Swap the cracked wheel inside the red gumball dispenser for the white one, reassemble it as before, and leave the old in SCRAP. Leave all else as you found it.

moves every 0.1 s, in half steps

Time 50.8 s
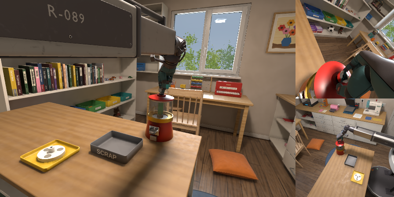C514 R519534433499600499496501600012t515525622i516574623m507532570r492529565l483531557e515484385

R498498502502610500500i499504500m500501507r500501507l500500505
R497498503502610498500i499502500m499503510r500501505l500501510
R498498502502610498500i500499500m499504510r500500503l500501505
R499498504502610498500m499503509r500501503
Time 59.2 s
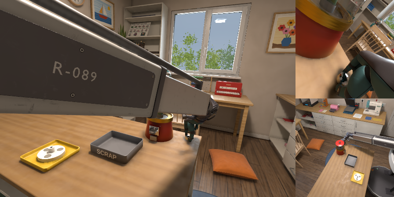C514 R555592424500600500486500599014t515522622i515571623m507533571r492529565l482531557e547534379

R500498502i500508500m499502506r500500506l500500505
R500484502t500496500i500505500m499501506r500500504l500501509
R500468500m499500508r500500503l500501506
R500444500m500501507r499501503l500501503
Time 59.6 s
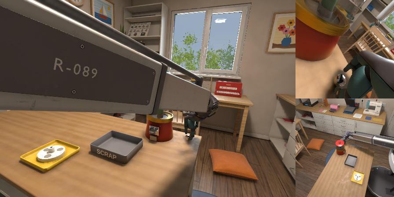C514 R555587424500600500486500599023t515517622i515577623m506534580r492530571l482531565e547531379

R500424500m500501506r499501503l500501502
R500412500r499501503l500501502
R500414500m500501503r500501503l500501502
R500434500r500501503l500501502
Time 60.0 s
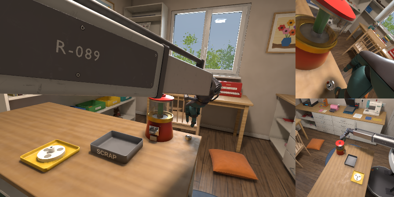C514 R555569424500600500486500599024t515517622i515578623m507535585r491531575l481532567e547516379

R500456500m500501502r500501503
R500480500m500501501l501500504
hold
Rl500500501
Rl500500501
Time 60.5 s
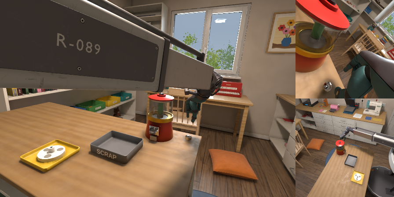C514 R555565424500600500486500599024t515517622i515578623m507536586r491532578l482532570e547511379

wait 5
Rt500498501i500503500
Rt500490502i500511499
Rt500481501i500520497
Rt500477499i501521495
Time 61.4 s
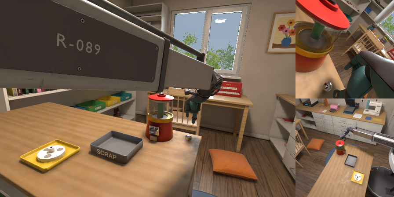C514 R555566424500600500486500599039t515508624i515588622m507536586r491532578l482532570e547511379

Rt500482498i501515496
hold
hold
hold
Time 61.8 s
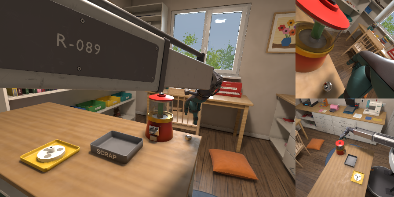C514 R555566424500600500486500599064t515490622i516603618m507536586r491532578l482532570e547511379

hold
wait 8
R500484502
R500464502
R500436500
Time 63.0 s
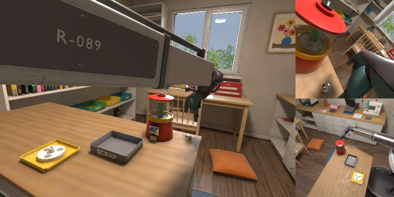C514 R555562424500600500486500599064t515490622i516603618m507536586r491532578l482532570e547508379

R500414500
R496398501
R490396502500502500500t500503500i499491502
R473398506500506500500t500506500i499482495
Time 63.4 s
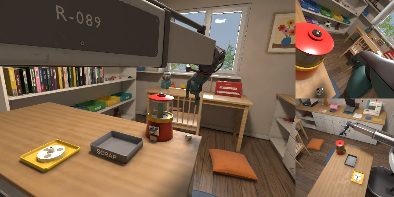C514 R554539425500600500488500599060t515492622i515598619m507536586r491532578l482532570e545491378

R454408513500510500500t500509500i500480490
R430426518500516500500t500510500i501485486
R415446523500520500500t500509498i500495493
R403464526500522500500t500511492i501497495
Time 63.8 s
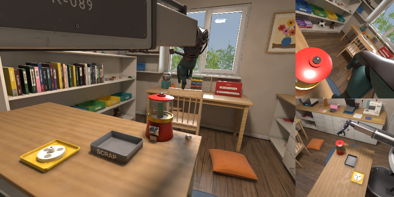C514 R538525428500600500500500600039t515503621i516580608m507536586r491532578l482532570e530477380

R401476527500522500500t500511488
R409492523500522500500t500510488
R424506519500518500500t500505492
R450532513500512502500t500501499
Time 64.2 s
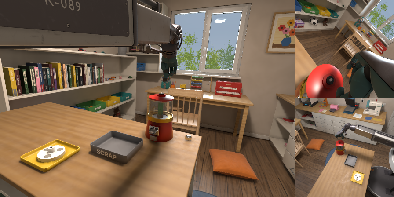C514 R520524433501600499514500599027t515515608i516579605m507536586r491532578l482532570e510475383

R475556508t500502501i500497499m500500499r500499499l501500499
R491558504500502500500t501502499i500501500m500500501r500499500l501500500
R498544502i500501500m500500501
R500524500l500500501
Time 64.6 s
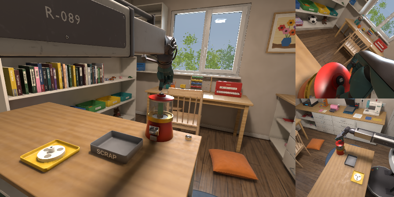C514 R518534434501600499516500599026t516517608i516579605m507536587r491531578l482532570e506484384

R502508500
hold
hold
R502510500
R502520500500500502500
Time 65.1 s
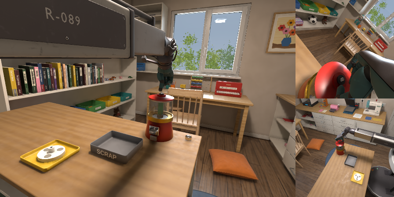C514 R518535434501600500516500599026t516517607i516579605m507536587r491531579l482532570e506485383

R500526500
R500526502t500502499i500498500
R500522502t500505498i500495500
R502518500
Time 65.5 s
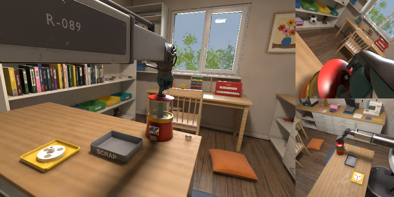C514 R518541434500600500516500599023t516519606i516577605m507536587r491531579l482532570e506490383

Rt501504498i501495500
Rt501504498i500498500
Rt500502500r500500499
Rt500503500i501496499m500499497r500500497l501500499
R500502502t500504499i501494498r500499496l501500497
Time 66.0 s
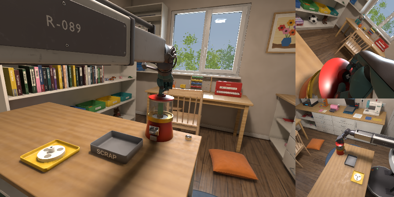C514 R518542433500600500516500599018t517522605i517575605m507536587r491531578l482532570e506491383

Rm500499496r500499496
Ri500496499m500499497r500499496l501500498
Rt500505499i500496500m500499497l501500498
Rt500506498i500495499m500499497r500500497
R502502502500500500500
Rt501508497i501494498m500500497r500500496l501500498
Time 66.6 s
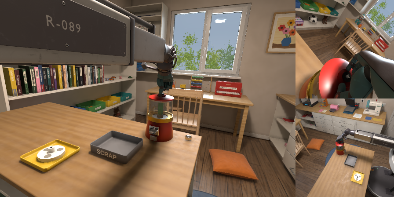C514 R518542434500600500516500599016t517522605i517572604m507534580r492530573l482532565e506491383

Rt501509497i501493498m500500497
hold
Rt500510497i501491498m500499498r500499497l501499499
hold
Rt501511496i502490497m500499498r500500496l501500498
Rt501512496i502489496m500500498r500500497
R500502500
R500488500t501513495i502488495m500500498r500500497l501500499
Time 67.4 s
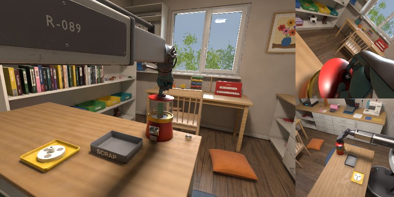C514 R518542433500600500516500599015t517522605i517572604m507533575r492529568l483531561e506491383

R500468500t501514495i502486495m500500498
R500438502t501515494m500499497r500500496l501500498
R498416500t500513495i502487495m500499497
R487416499t500515494i502485493l501500498
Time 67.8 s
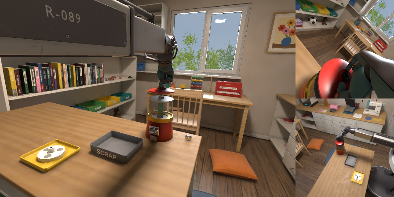C514 R518530434500600500516500599015t517523605i517572605m507532572r492529565l483531558e506481383

R473432498t501516494i503484493m500500498r499500498
R452466499
R432500499i503484492
R420530500
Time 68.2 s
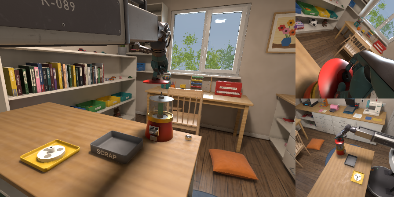C514 R508523433500600500516500599015t517523605i518572605m507532570r492529564l483531557e498474382

R414546499
R409554498
R409556496
R411554498
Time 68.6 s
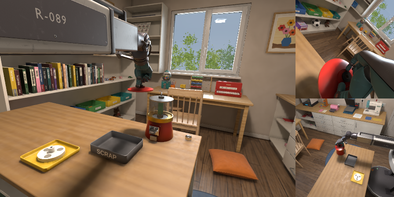C514 R489533433500600500516500599015t517523605i517572605m507532570r492529564l483531557e481484381

R409554498
R411554498
R409554498500500502500
R409554498
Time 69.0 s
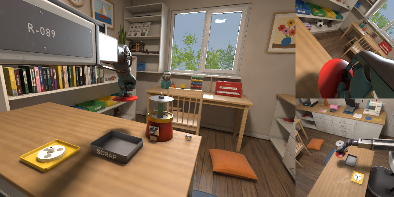C514 R473544432500600500516500599015t518523605i517572605m507532570r492529564l483531557e465493380

R411554498
R411554498
R413554497
R416560499
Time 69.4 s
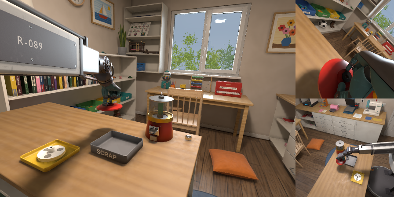C514 R451557432500600500516500599015t518523605i517572605m507532570r492529564l483531557e449503379

R422566499
R432576499
R444584498
R461588499
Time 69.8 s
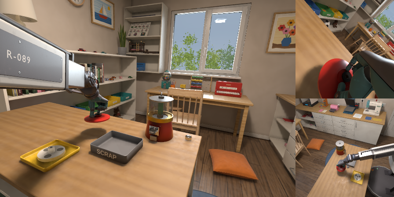C514 R436574431500600500516500599015t518523605i517572605m507532570r492529564l483531557e436517379

R475586499
R490572500
R496554501
R500536500
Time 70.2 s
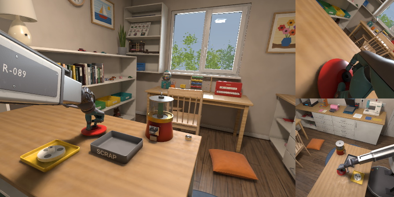C514 R432589431500600500516500599015t518523605i517572605m507532570r492529564l483531557e433531380

R502522500
R502510500
Rt500516493
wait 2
Rt499508497i501491497r500500499l501500500
Rt500499500i500499500r500500501l500500501
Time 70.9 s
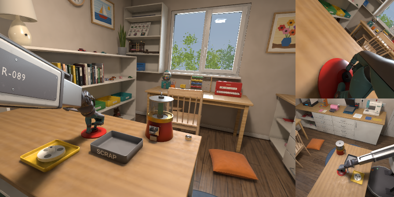C514 R432592431500600501516500599015t517522605i517572605m507532570r492529565l482531557e433533380

Ri500501500r499500500l500500501
R504502499r499500500l501500500
Rt500499500i500502500r500500499l501500500
R502500500t500498501
Rt499495502i499506500m500500501r500500501l500500501
R502496502i499508501m500501508r500500503l500501504
R502482502i499507502m500501511r499501509l500500508
